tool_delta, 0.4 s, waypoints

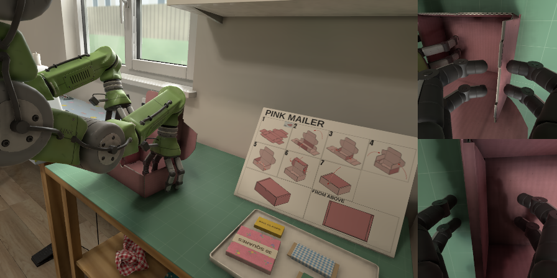R -113 394 674, -6 99 -15, -78 5 63, 80, tips 19 -48 146, 18 48 147, -18 47 146, -18 -48 147. L -262 288 791, 30 92 -24, -72 39 58, 21, tips 19 30 130, 18 -8 129, -18 -7 129, -18 31 132. Base. Camera 417, 3 33 94, 100 -9 0

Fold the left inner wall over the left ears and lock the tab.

R503500514505504500500t500501500i500501500m500509501r500500500 L499553475530500500531t499507507i500477501m500476501r500510510 B500501500
